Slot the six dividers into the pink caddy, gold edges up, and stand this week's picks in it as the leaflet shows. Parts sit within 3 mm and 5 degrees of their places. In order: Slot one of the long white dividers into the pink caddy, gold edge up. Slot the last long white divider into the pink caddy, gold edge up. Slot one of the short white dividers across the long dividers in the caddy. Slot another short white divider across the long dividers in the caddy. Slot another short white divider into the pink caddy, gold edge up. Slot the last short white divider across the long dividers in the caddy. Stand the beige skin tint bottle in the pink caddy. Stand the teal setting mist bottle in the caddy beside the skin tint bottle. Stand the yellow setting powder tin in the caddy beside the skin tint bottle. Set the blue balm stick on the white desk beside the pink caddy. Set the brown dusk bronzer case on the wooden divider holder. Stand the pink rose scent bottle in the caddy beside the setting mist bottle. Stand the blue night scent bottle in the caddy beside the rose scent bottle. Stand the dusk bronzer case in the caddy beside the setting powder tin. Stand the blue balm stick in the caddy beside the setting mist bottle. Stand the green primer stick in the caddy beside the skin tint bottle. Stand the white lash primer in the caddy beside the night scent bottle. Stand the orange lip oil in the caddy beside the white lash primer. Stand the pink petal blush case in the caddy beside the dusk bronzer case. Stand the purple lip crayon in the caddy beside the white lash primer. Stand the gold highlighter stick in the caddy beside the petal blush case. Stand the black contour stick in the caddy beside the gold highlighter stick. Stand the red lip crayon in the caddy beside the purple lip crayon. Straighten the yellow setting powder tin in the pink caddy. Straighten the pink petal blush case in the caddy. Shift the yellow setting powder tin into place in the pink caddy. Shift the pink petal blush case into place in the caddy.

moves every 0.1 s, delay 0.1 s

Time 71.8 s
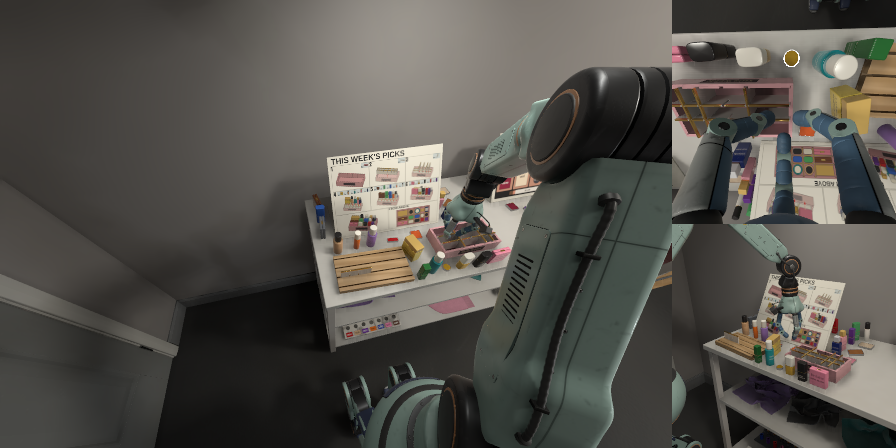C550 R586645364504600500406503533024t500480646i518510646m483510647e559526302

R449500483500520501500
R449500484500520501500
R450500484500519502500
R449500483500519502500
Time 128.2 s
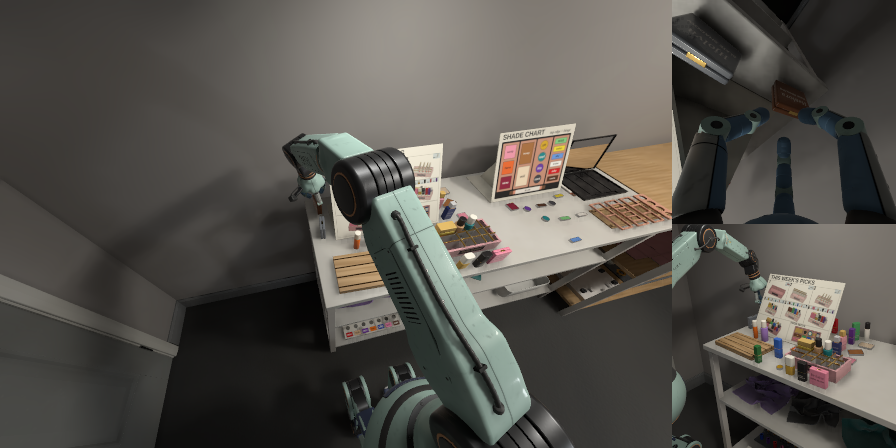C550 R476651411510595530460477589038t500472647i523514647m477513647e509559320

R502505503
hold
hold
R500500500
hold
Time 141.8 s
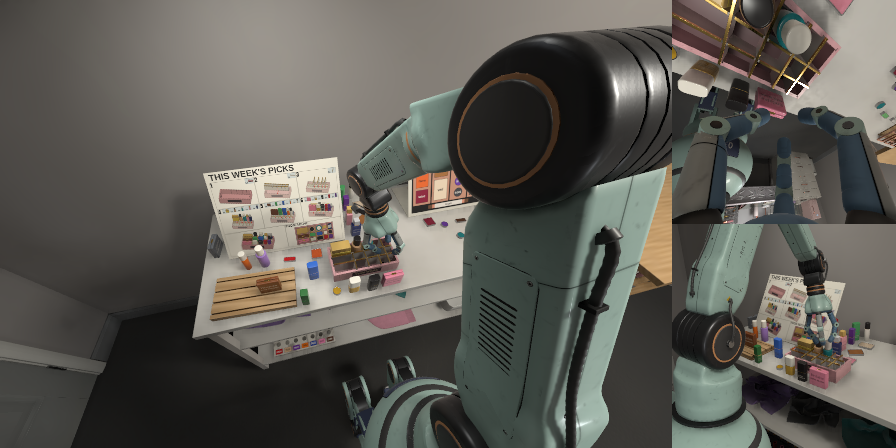C550 R532639346531595491592473527038t500473646i523513647m476514647e533520291

B500491501
B500494501
hold
hold
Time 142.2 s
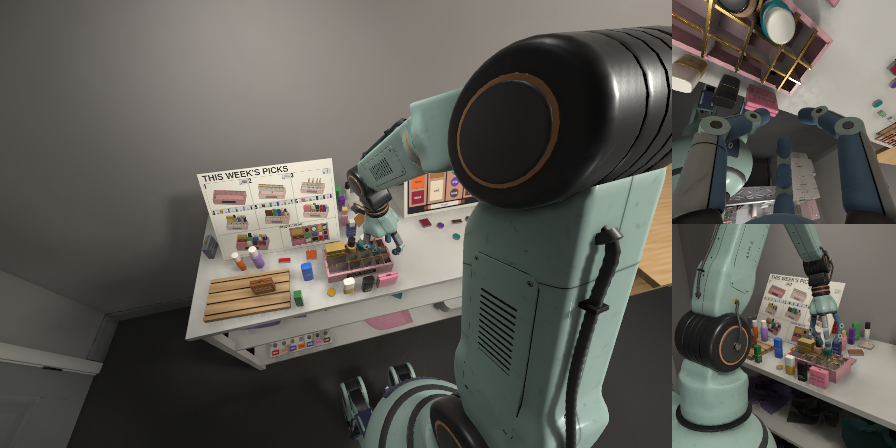C550 R532639346531595491592473527038t500473646i523513647m476514647e533520291

hold
R497494505498493502500
R494490511496485505500
R492491515494479508500
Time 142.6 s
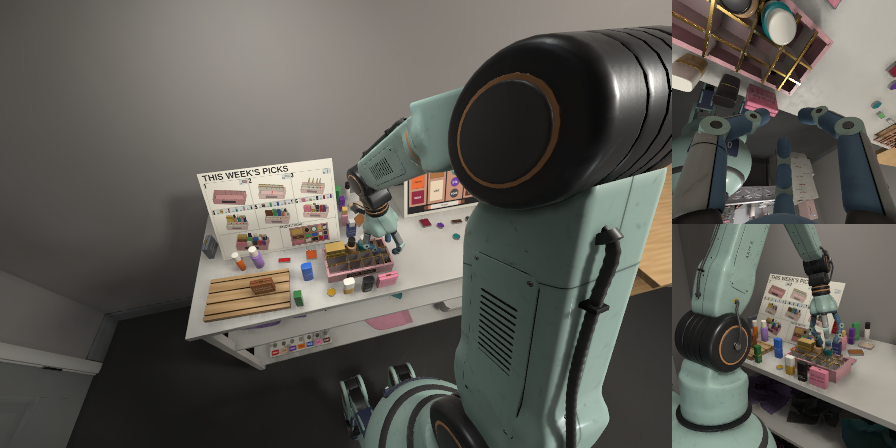C550 R532638347530595492591474531038t500473646i523513647m476514647e533519291

R492495518493474509500
R492498518494472510500
R491499518495472510500
R490499518495471510500
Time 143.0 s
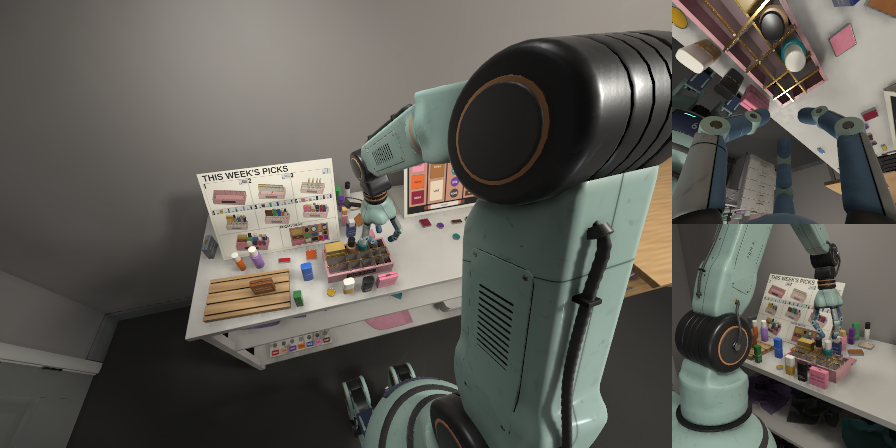C550 R528636354521597492576489564038t500473646i523513647m476514647e534520293

R491499518496471509500
R491499518497472509500
R491500518498471510500
R491500518499471510500
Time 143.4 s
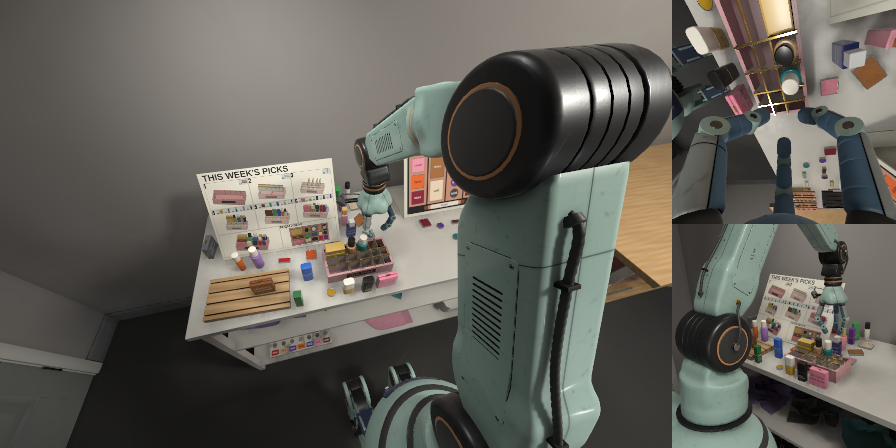C550 R524635362510599492543502590038t500473646i523513647m476514647e534523297

R491500518499471509500
R490500517500471509500
R490500518501471509500
R491500518502471509500
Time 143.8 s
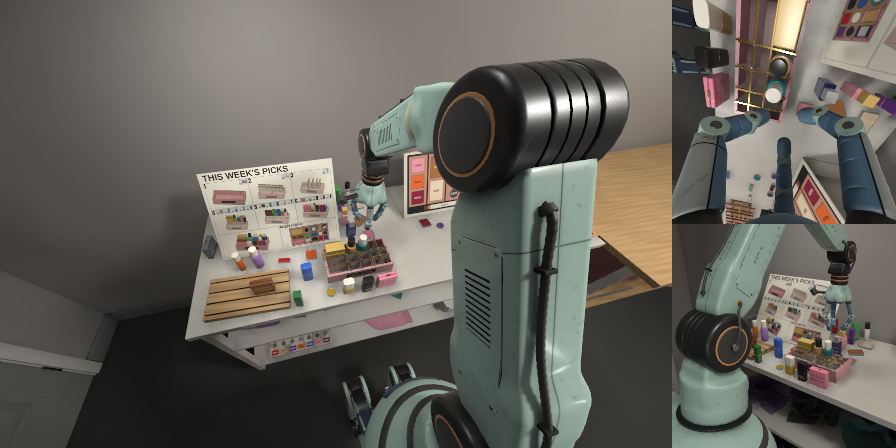C550 R520636369501600493506507600038t500473646i523513647m476514647e535526302

R491500518503471510500
R491500518503471510500
R491500518504471509500
R491501518505472509500
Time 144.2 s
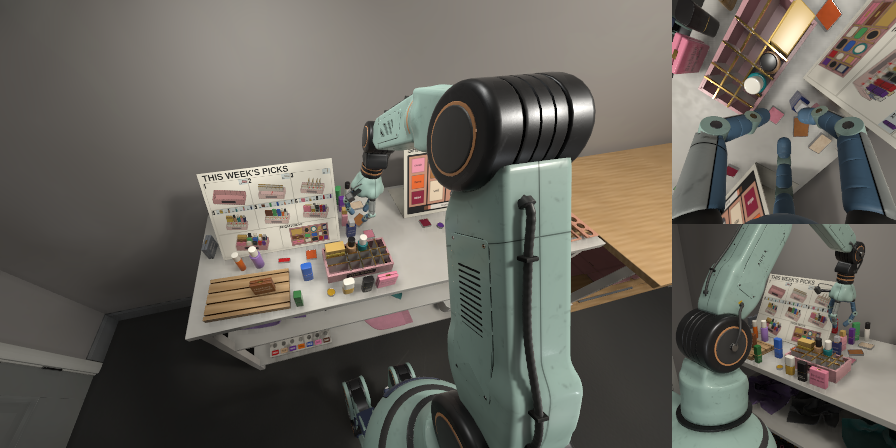C550 R515635378488599494458501591038t500473646i523513647m477514647e535530306

R491500518506472509500
R491500517506472509500
R491500517507472509500
R491502518508472509500
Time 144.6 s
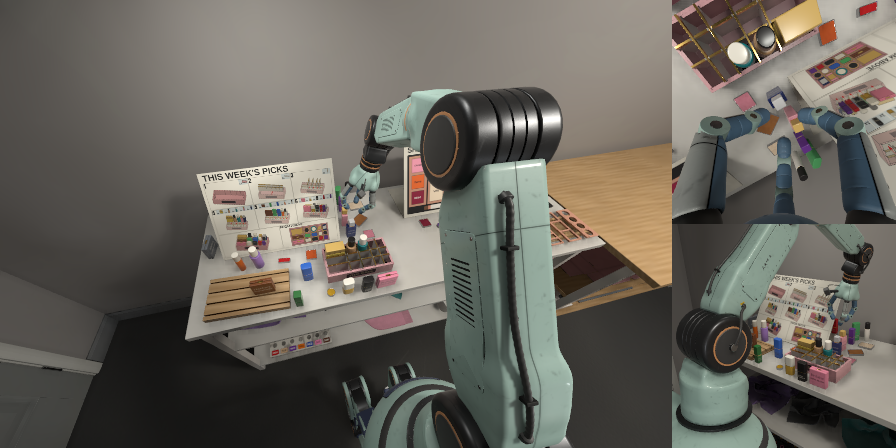C550 R511636386478597494425487565038t500473646i523513647m477514647e536535312

R491503518509472509500
R491506517510473509500
R492508516510473508500
R493512514511474508500
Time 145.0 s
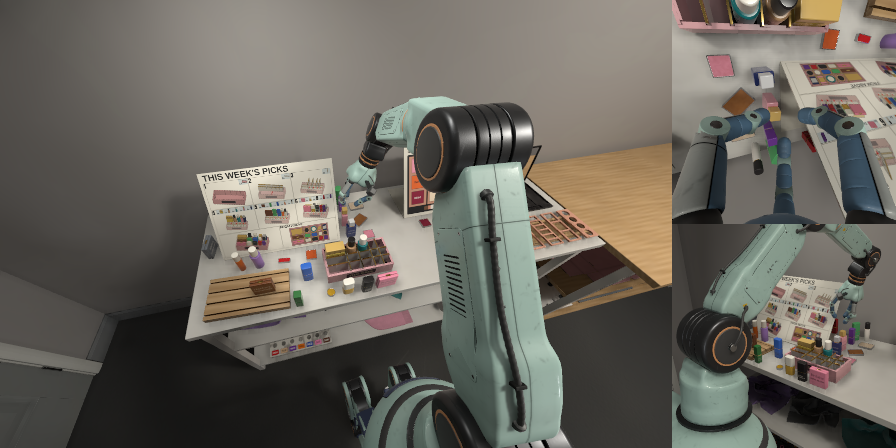C550 R506637394467594495408470526038t500473646i523513647m476514647e536541317

R494516511511476508500
R496519508507485505500
R498519505
R499513502
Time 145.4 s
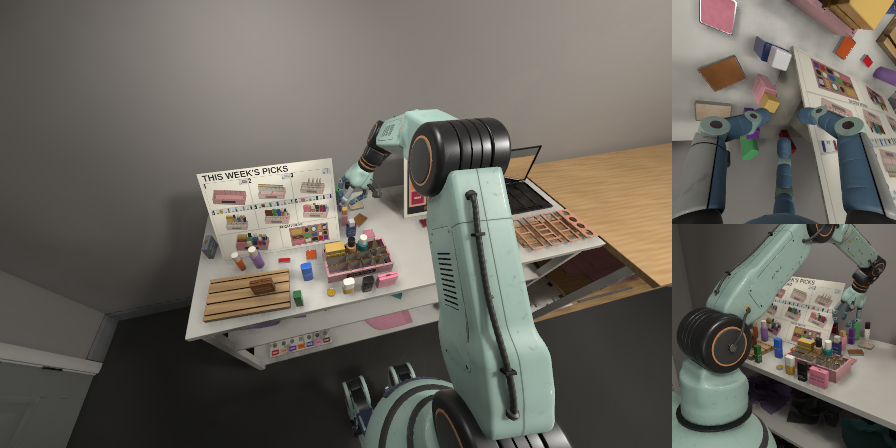C550 R504643398460591496409459491038t500473646i523513647m476514647e537548323

R499506501
R500502500
hold
hold
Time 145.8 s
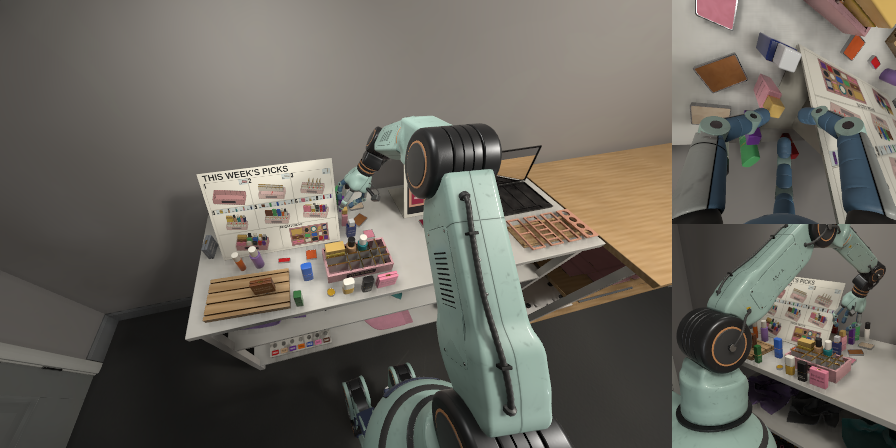C550 R503647399460591496409459491038t500473646i523513647m476514647e537550324

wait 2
R502511499
R503521499500499500500
R502521500
R501515501
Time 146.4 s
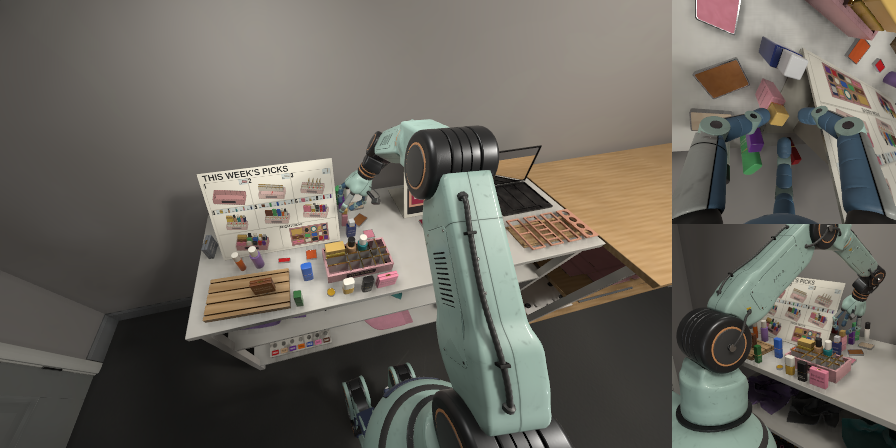C550 R504652399460591496409459490038t500473646i523513647m476514647e537552325

R500508500
hold
hold
hold
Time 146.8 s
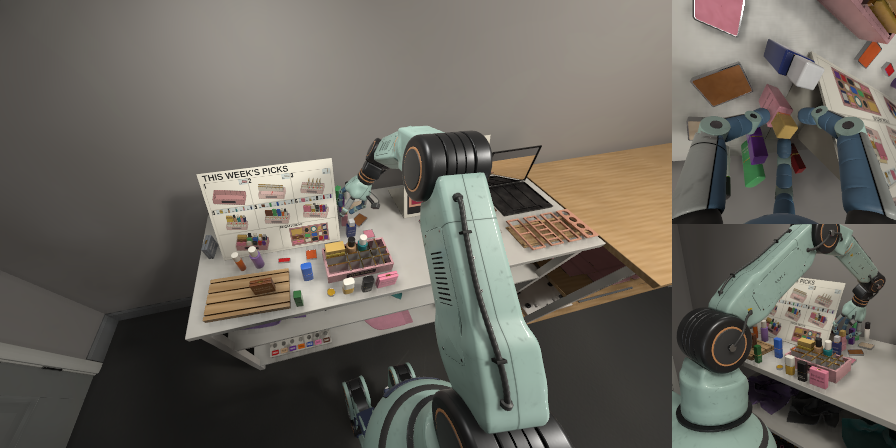C550 R504656399460591495409459490038t500473646i523513647m477514647e537554326

Rt500504500i496498500m504497500
hold
Rt500504500i496498500m504497500
Rt500504500i496497500m505498500
Rt500504500i496497500m505498500
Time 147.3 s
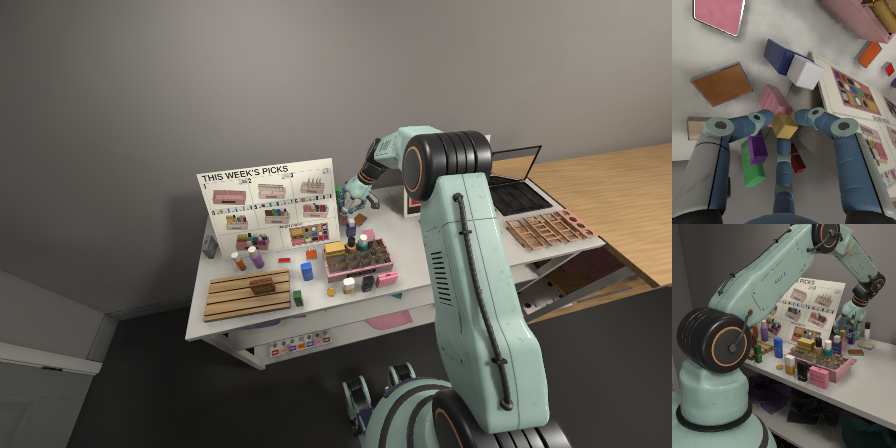C550 R504656399460591496409459490029t500478646i519511647m480511647e537554326

Rt500504500i496497500m505498500
Rt500504500i495498500m505497500
Rt500504501i499500500m500500499
Rt500502499i495498498m504497498
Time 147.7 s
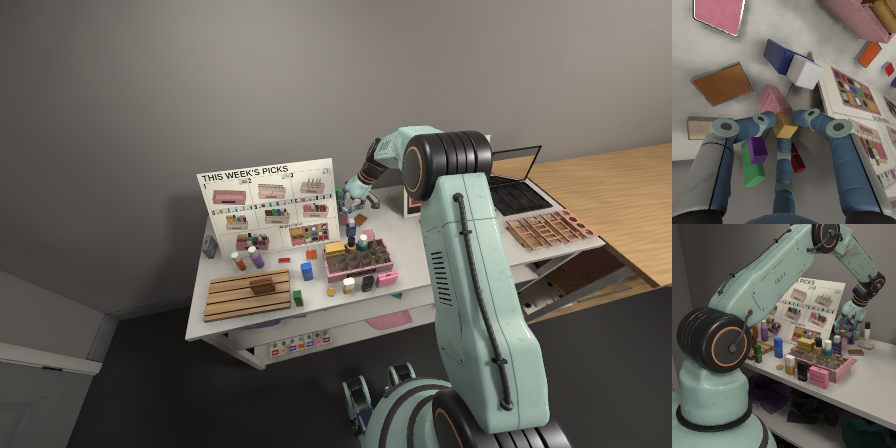C550 R504656399460591496409459490022t500481646i517509647m484510647e537554326

Rt500504497i491495495m509495495
Rt500507496i487493493m513493493
Rm513494494
R500490500m512495495
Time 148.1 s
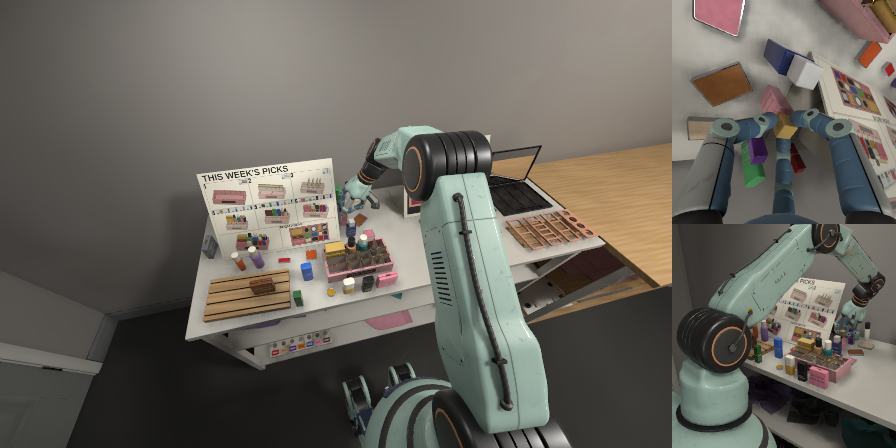C550 R504656399460591496409459490019t500483646i516508646m485508646e537554326

R501474499500499500500
R503459495500498500500
R507453489500497500500
R513455481500497500500
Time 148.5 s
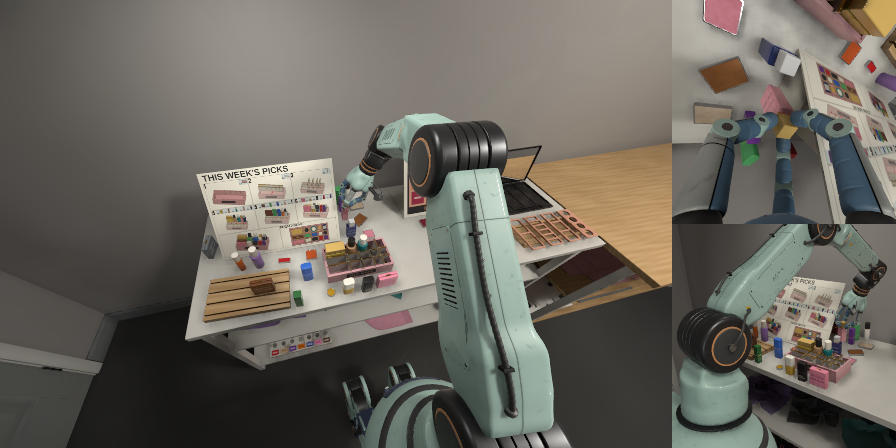C550 R505643397460591495409459488018t500483646i516508646m485508646e537549323

R519462471499497500500
R523474464499496500500
R527485459500496500500
R528494457499496500500
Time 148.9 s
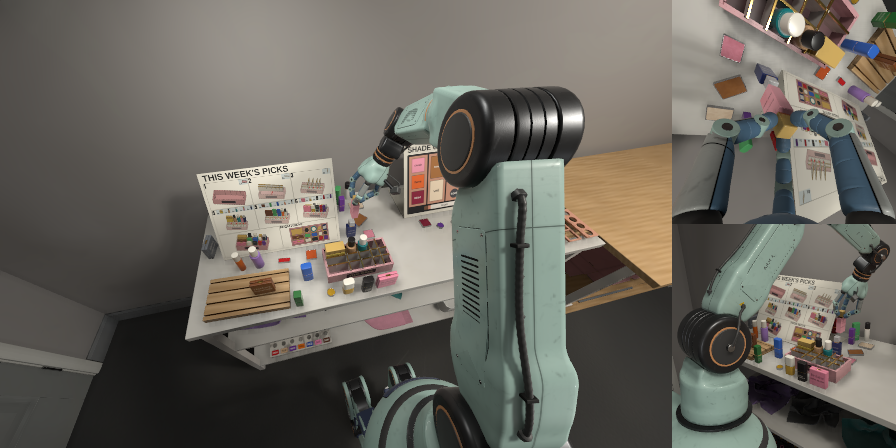C550 R514629385460591493410459484018t500483646i516508646m485508646e541534312

R529498456499497500500i488496495m512496495
R525500463499497500500
R518500472
R511501483499498499500
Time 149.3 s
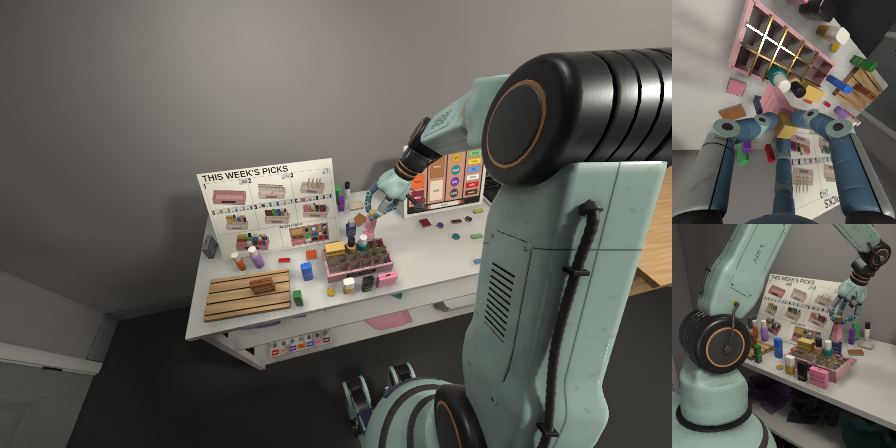C550 R525627367460591492411459480018t500484646i516508646m485508647e545524300

R506501492
hold
R501500500
Rm513496494
hold
